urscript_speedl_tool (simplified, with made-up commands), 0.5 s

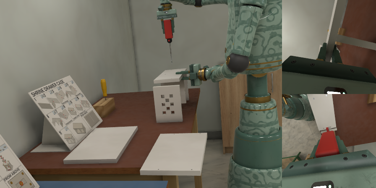R 154 66 1986, 1 100 1, -98 1 21, 42. L 170 300 1789, -89 2 45, 1 100 -2, 17. Base. Camera 1297, -2 21 98, 99 11 0

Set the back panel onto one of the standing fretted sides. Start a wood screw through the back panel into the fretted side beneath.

right: speedl(in_tool([0.276, 0.010, -0.003, 0.00, 0.00, 0.00]), a=5)
right: rq_move(181)
left: speedl(in_tool([0.000, 0.000, 0.000, 0.00, 0.00, 0.00]), a=5)
left: rq_move(255)
set_base([0.000, 0.000, 0.000])
